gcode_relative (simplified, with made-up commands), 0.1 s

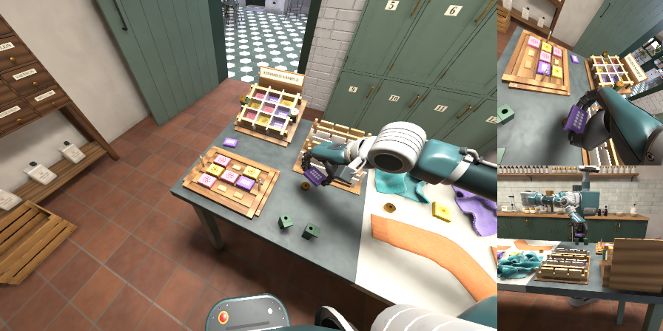R 420 -238 124, 2 0 -100, 89 46 1, 49, tips 15 15 124, 23 79 125, 7 79 125, -10 40 62, -19 36 58. Base. Camera 127 -13 555, 63 -6 -78, -10 -99 0

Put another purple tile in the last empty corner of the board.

G91 G1 X1.6 Y23.1 Z1.3 A0.0 B-0.2 C3.1 S34.6
